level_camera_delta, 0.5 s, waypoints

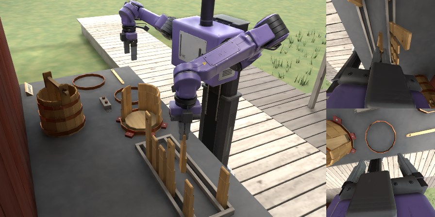R -162 542 1416, 0 100 0, -43 0 90, 94. L 76 573 765, 0 100 0, -99 0 -12, 8. Base. Camera 1595, 1 52 85, 100 -1 0

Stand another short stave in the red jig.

R500500500 L442517698501560500492 B500500500
